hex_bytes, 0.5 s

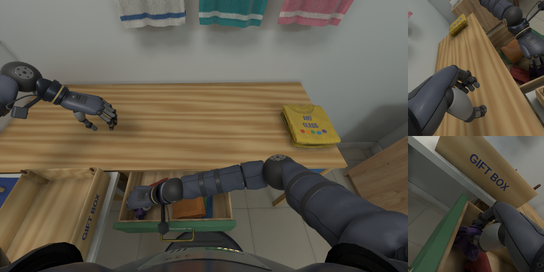R -244 670 147, -28 96 0, -96 -28 -2, 7, tips 15 34 125, 22 55 126, 5 56 127, -13 49 122, -27 49 109. L -349 450 361, 0 100 -1, -99 0 -12, 40, tips 15 -19 124, 21 -74 125, 4 -74 125, -12 -75 122, -27 -77 109. Base. Head 0 54. Camera 1403, 0 81 58, 100 0 0

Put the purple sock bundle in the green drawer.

8037919288117F9819FFF800800800800800800800800800800800800800800800800800800800800800956800800800800800800800800800800800800800800800800800800800800
